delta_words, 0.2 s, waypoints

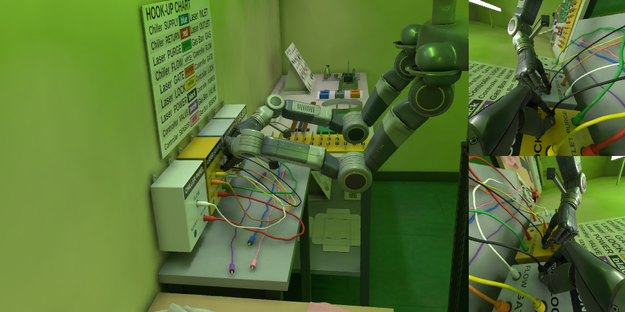R -53 573 1595, -70 71 -6, -20 -28 -94, 0, tips 19 37 123, 16 58 125, 7 45 62, -10 43 56, -22 42 51. L -71 574 1501, -58 73 36, -23 28 -93, 0, tips 18 -36 124, 16 -58 126, 7 -45 62, -10 -43 56, -22 -42 51. Base. Camera 730, -3 34 94, 100 8 0

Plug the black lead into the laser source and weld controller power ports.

R left 4 down 4 away 3 cw 1 open 1t500525488i505474487m500500500r500500500l501499501 L left 6 down 3 ccw 1 close 1t501471487i505531485m500500500r500500500l500500500 B500500500
